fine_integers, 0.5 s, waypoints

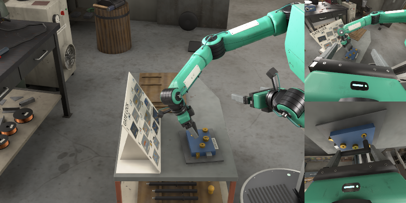R 610 16 105, -50 4 -87, -8 -100 0, 93. L 498 285 449, 25 -89 -37, -97 -26 -4, 110. Base. Camera 996 1310 1152, -13 -82 -56, -99 16 -1
61046,1631,10479,-30128,1198,8039,9337,49780,28465,44877,16971,-13437,11931,11000,0,0,0

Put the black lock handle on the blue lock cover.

61079,1590,9663,-30134,1190,8048,8086,49760,28479,44885,16971,-13451,11940,11000,1,8,-1
